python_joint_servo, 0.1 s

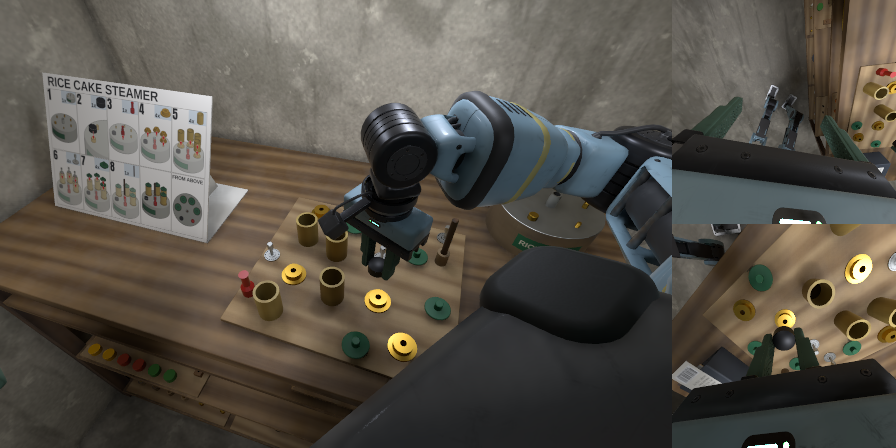R joints 88 64 -62 130 84 -100 -38, 384 -283 136, 0 1 -100, 98 19 0, 29. L joints 141 44 -93 123 115 -93 95, 376 163 291, 0 0 -100, 27 -96 0, 110. Torso joints 424. Base. Head -36 45. Camera 171 -48 535, 57 -42 -71, -59 -81 0
right.servo_j([1.541, 1.118, -1.085, 2.268, 1.459, -1.738, -0.668])
right.gripper.move(0.029)
left.servo_j([2.465, 0.762, -1.618, 2.144, 2.002, -1.616, 1.658])
left.gripper.move(0.110)
torso.move(0.424)
base.move(0.000, 0.000, 0.000)
head.move(-0.630, 0.786)

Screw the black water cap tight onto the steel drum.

right.servo_j([1.529, 1.285, -1.037, 2.269, 1.520, -1.713, -0.944])
right.gripper.move(0.019)
head.move(-0.629, 0.786)
